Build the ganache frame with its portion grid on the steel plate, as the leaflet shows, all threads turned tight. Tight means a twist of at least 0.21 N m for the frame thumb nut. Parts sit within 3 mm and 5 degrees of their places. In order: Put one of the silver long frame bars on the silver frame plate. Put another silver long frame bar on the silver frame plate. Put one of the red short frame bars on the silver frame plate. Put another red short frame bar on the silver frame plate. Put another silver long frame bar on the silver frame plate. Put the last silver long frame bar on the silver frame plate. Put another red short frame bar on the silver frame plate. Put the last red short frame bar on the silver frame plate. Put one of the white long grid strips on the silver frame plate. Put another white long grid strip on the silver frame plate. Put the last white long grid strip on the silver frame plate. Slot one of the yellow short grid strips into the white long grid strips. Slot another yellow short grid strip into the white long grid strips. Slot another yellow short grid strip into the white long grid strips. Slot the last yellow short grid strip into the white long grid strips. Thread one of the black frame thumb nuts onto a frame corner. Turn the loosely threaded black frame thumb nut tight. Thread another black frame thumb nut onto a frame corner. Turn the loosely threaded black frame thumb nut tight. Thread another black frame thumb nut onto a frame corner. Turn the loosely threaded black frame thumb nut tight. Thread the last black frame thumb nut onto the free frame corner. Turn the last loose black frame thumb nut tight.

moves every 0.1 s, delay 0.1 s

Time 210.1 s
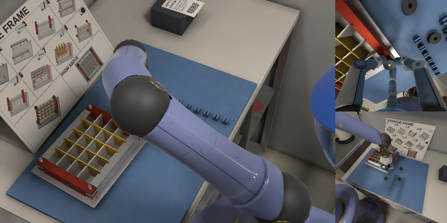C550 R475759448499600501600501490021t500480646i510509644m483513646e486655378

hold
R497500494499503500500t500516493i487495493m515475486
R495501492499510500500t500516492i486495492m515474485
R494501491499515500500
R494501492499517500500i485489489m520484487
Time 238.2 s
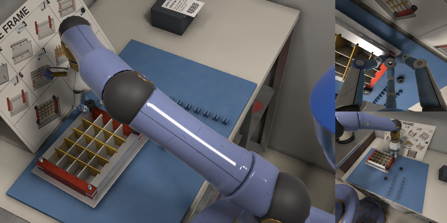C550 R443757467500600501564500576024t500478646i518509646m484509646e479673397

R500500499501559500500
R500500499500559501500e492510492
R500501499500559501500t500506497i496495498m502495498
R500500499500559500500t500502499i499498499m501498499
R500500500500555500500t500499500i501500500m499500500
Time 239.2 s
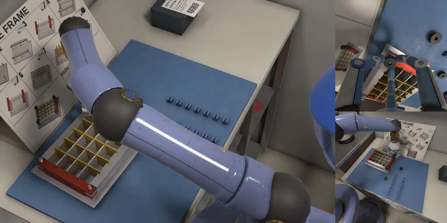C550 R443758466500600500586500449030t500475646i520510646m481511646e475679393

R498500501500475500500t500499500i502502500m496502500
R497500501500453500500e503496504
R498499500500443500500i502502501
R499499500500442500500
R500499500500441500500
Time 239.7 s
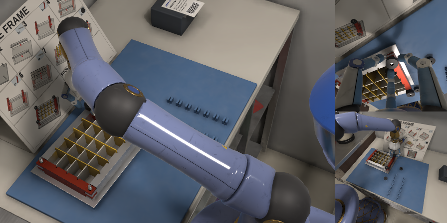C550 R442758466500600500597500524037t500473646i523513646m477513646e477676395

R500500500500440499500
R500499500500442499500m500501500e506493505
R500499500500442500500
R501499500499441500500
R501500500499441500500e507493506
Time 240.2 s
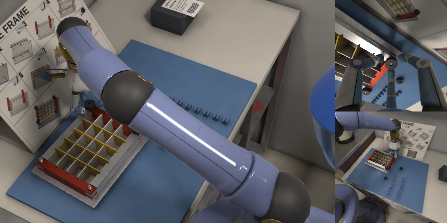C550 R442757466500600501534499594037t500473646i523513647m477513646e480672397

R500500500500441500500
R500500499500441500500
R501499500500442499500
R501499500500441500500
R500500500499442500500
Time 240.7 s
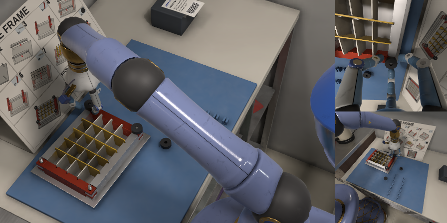C550 R443757466499600501425499566037t500473646i523513647m477514646e485667402

R500499500500442500500e508496508
R501500500500442499500
R501500500500441499500
R500500501500441500500
R500500500499441500500
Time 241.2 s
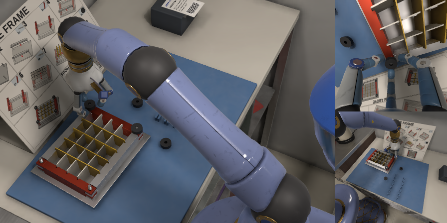C550 R443757467499600501406500466037t500473646i523513647m477514646e490665407

R500500500499441500500
R500500500500442500500e507498508
R500500500500442500500
R500499499500441500500t500502500i497499500m501499500
R499499500500441500500t500508500i493496500m506496500
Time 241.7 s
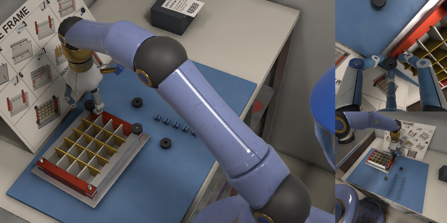C550 R443757467500600500476500403037t500473646i523513647m477514646e494664411

R499500499500446500500t500504500i497499499m502498500
R499501499500465500500t500504499i494497498m505497499
Rt500507497i491494496m509495496
Ri491494496
R500499500t500503499i495496498m503498499
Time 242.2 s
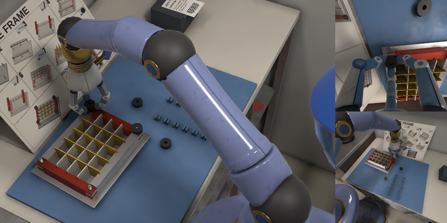C550 R443758467500600500538501407024t500479646i517511646m483510645e498664415

Rt500504499i495496498m503498499
Rt500505498i494495497m504498498
R500499500500513500500t500505498
R501499500500536500500m504497498e493500492
R501499501500553500500
R501499501500558500500t500505498i493495497m505496498
R501499500500558500500t500506497i492495496m506495497
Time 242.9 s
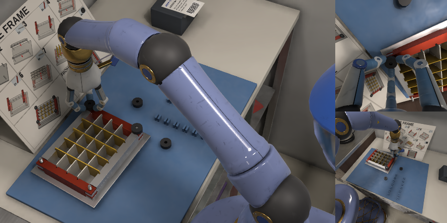C550 R443758467499600500494500400024t500479646i517510646m483510645e495664412

R501499500500559500500t500507497i491494495m507494496
R501499500500559500500i491494496m508494496
R501499500500559500500e489502488
R501499500500559500500i492494496
R501499499500559500500
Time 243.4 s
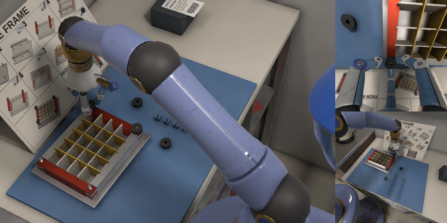C550 R443758467499600500405499468024t500480646i516511646m483510645e489666406

R501498499500558500500
R500498499500558500500
R500499499500559500500
R500499499500559500500
R500499499500559500500e489508489
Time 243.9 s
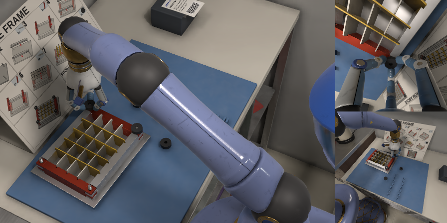C550 R443758467499600501420499561024t500480646i516511646m483510645e486667403

R500499499500559500500
R499499498500559500500
R499499499500559500500
R499499499500559500500
R499499499501559500500
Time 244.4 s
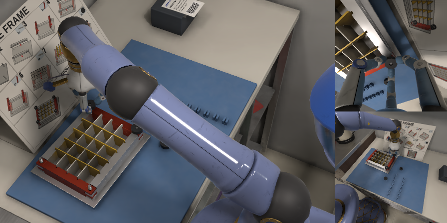C550 R443758467500600500526500596024t500480646i516511646m483510645e480673398

R499499499501559500500e491509491
R499499499500558501500
R499499499500558501500
R499499499500559500500i492492496m508492496
R499499500500559500500t500503499i496496498m504496498e493511494
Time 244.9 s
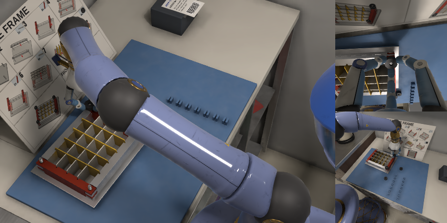C550 R443758466500600500598500522024t500480646i517511646m483511646e476677395

R499499500501558500500t500501500i499500500m499500500
R499499500501546500500t500499500i500501500
R499500501500523500500t500498500i501501500m498500500
R500500500t500497500i501501499m498500500
Rt500497500i501501499m498501500
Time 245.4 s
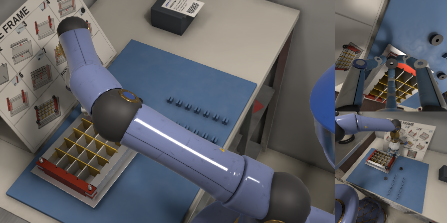C550 R442758466500600500587500450028t500478646i519512647m481511646e474680393

Ri502502499m498502500
R501500500500491500500i501501500m499501500
R500500500500469500500t500498500i502501500m499501500
R500500500500450500500i502500500m498501500
R500500500500442500500t500498500i503500500e505493503
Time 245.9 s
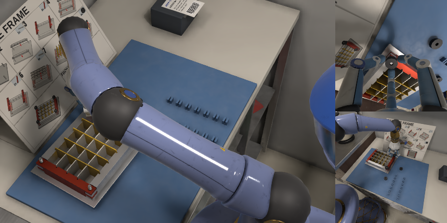C550 R442758466500600500598500478033t500475646i521513646m479513646e476678394

R500500500500442500500i502500501
R500499500500441500500t500499501
R500499500500441500500
R500499500500441500500
R500499499500441499500e506493505
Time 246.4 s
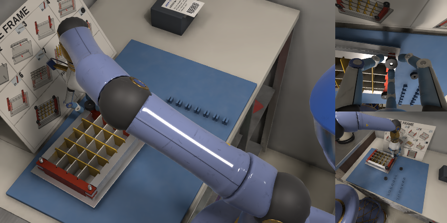C550 R442758466499600501566500575037t500473647i523514647m477514646e479673397

R501499500500441499500
R500500499499442499500
R500499500499441500500
R501500500500441500500e507493507
R501500500500442500500
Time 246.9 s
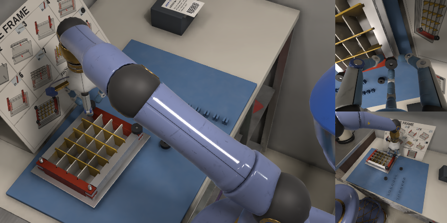C550 R443758466500600501474499597037t500473647i523514647m477514646e483670400

R500500500500441500500
R501499501499441500500
R501499500499442500500
R500500500500441499500e507496507
R500500500500441500500
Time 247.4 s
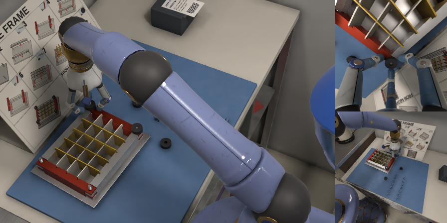C550 R443758466499600500401499512037t500473647i523514647m477514646e488666405

R500500500500442500500
R500500500500442500500
R500500500500441500500
R500500500500441500500e508499509
R500499500500441500500
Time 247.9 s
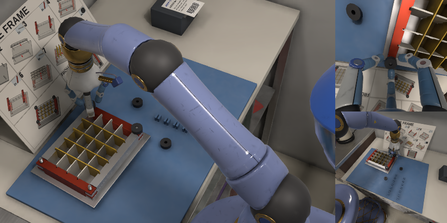C550 R443758467499600501434500425037t500473647i523514647m477514646e493665409

R499499499500442500500t500505500i496497500m503498501
R500500500500442500500t500506500i491495500m508495501
R500500500500451500500t500506500i495497500m509495500
R499500499500472500500t500506500i495497500m505497500
Rt500503499i497498498m503499498
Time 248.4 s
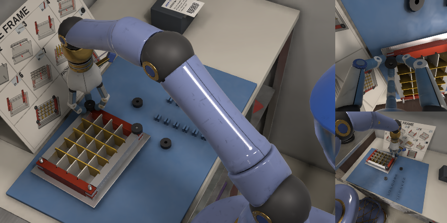C550 R443758467499600500530500405026t500478647i518511647m482510647e497664414

R500500500t500505497i492494496m507497496
Rt500506497i491493495m508497496
R501500500500509500500t500506497
R501499500500531500500
R501499501500550500500e490500490
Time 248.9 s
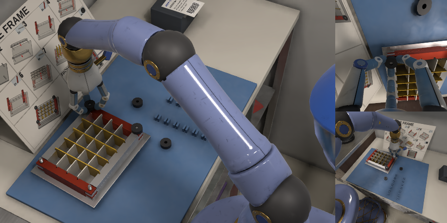C550 R443758467499600500528500404024t500479647i518510647m483510646e497664414

R501499501500558500500t500507497i490494495m508496496
R501499500500560500500t500508497i489493495m509496496
R502499500500559500500t500509496i488493494m510495495
R502499500500559500500
R501499499500559500500i489492494m511495495
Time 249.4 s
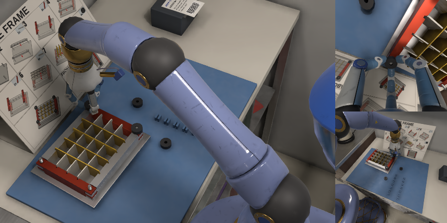C550 R443758467499600500430499428023t500480646i517510647m483510647e492665409

R501498499500558500500t500508497
R501498499500559500500e488505488
R501498498500559500500
R500498498500559500500
R500498498500558500500
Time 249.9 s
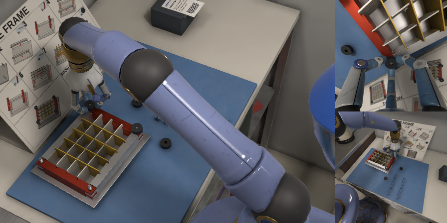C550 R443758467499600501404499528024t500480646i517510647m483510647e487667403

R500499498500559500500
R499499498500559500500
R499498498500558500500
R499499499500558500500e490509491
R498499499500559501500
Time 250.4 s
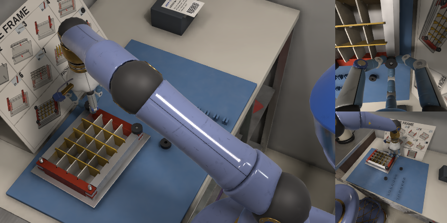C550 R443758467500600501469499595023t500480646i517510647m483511647e483670400

R498499499500559501500
R498499499501559500500
R498499499501559500500
R498499500500558501500e492510493
R498499500500559501500
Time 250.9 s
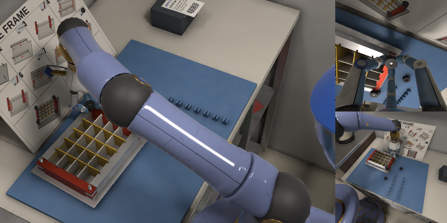C550 R443758466500600500577500564023t500480646i517510647m483511647e478675396

R498499500501559500500
R499499500501558500500t500504498i493495497m507496497
R499499501500558501500t500501500i499499500m501499500
R500499501500550501500t500499500i500501500m499500500
R500499501500528500500t500498500i500501500m498500500
